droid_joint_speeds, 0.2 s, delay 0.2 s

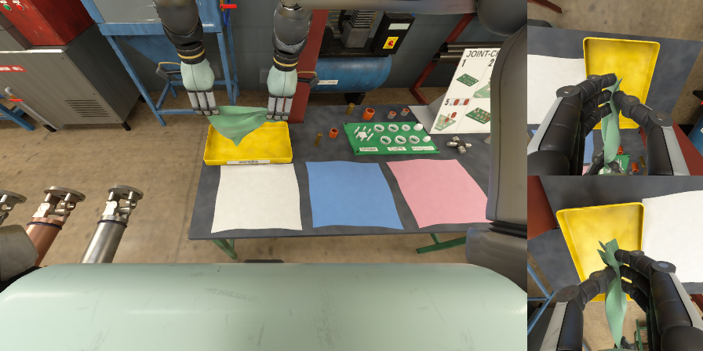R joints 120 12 -113 81 -73 31 -22, 589 -38 171, 4 9 -100, -100 -3 -4, 1, tips 0 -7 143, 23 8 146, 0 12 147, -23 8 145. L joints 129 24 -122 92 -73 30 -25, 585 163 193, 8 0 -100, 100 3 8, 0, tips 0 6 143, 23 -8 147, 0 -11 146, -23 -8 147. Torso joints 653. Base. Head 0 57. Camera 125 0 534, 54 0 -84, 0 -100 0

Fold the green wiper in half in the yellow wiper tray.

[0.12, 0.20, 0.15, 0.14, 0.01, 0.03, 0.05, 1.00, 0.000, 0.000, 0.000, 0.000, 0.000, 0.000, 0.000, 0.000, 0.000, 0.000, 0.000, 0.000, 0.32, -0.05, -0.01, -0.03, -0.06, 0.19, -0.02, 1.00, 0.000, 0.000, 0.000, 0.000, 0.000, 0.000, 0.000, 0.000, 0.000, 0.000, 0.000, 0.000, -0.001, 0.000, 0.000, 0.00, 0.00, 0.00]
